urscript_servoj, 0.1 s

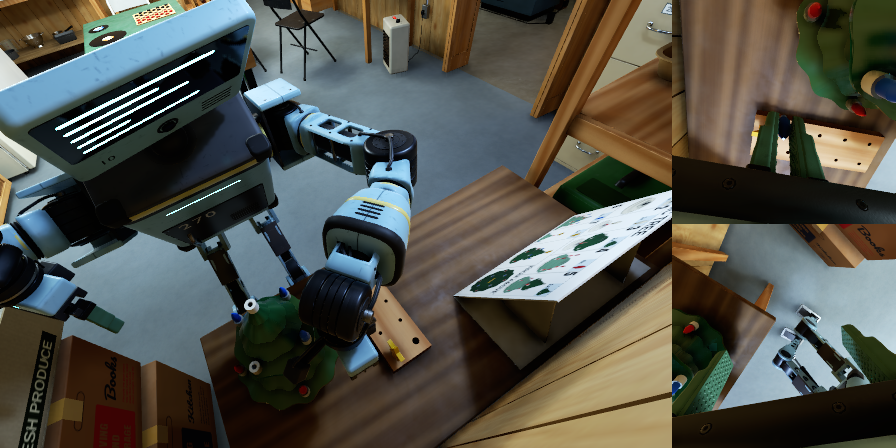R joints 156 60 -88 129 -54 104 -62, 333 -252 278, -1 -1 -100, -70 -71 1, 110. L joints 129 20 -87 74 97 -98 -37, 592 103 169, -1 -1 -100, -100 3 1, 12. Torso joints 354. Base. Camera 746 67 727, -58 22 -78, 51 85 -13
servoj([2.7274, 1.0519, -1.5296, 2.2559, -0.9487, 1.8167, -1.0769]) # right
rq_move(0) # right
servoj([2.2553, 0.3421, -1.5229, 1.2869, 1.6866, -1.7024, -0.6476]) # left
rq_move(227) # left
set_torso([0.354])
set_base([0.000, 0.000, 0.0000])

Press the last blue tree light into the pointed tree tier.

servoj([2.7285, 1.0522, -1.5287, 2.2562, -0.9476, 1.8164, -1.0762]) # right
servoj([2.2898, 0.1899, -1.5055, 1.1138, 1.6862, -1.7308, -0.4640]) # left
rq_move(255) # left
